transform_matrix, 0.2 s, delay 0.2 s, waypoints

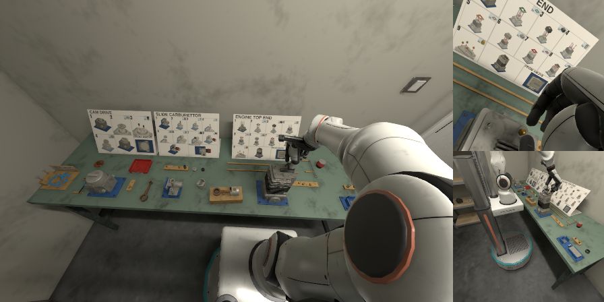R 452 -110 1045, -23 3 -97, 96 -15 -23, 6, tips 24 47 154, 25 87 157, 9 62 105, -14 57 94, -30 56 84. Base. Head 3 49. Camera 18 160 1634, 65 3 -76, 5 -100 0
matrix: 0.150 0.962 -0.227 0.452 0.989 -0.148 0.028 -0.110 -0.007 -0.229 -0.973 1.045; gripper: 0.006; thumb: 0.024 0.047 0.154; index: 0.025 0.087 0.157; middle: 0.009 0.062 0.105; ring: -0.014 0.057 0.094; little: -0.030 0.056 0.084
base: 0.000 0.000 0.000
head: 0.053 0.862

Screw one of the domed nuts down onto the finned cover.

matrix: -0.316 0.924 -0.214 0.453 0.949 0.309 -0.069 -0.110 0.002 -0.225 -0.974 1.045; gripper: 0.005; thumb: 0.023 0.048 0.154; index: 0.025 0.086 0.157; middle: 0.009 0.062 0.106
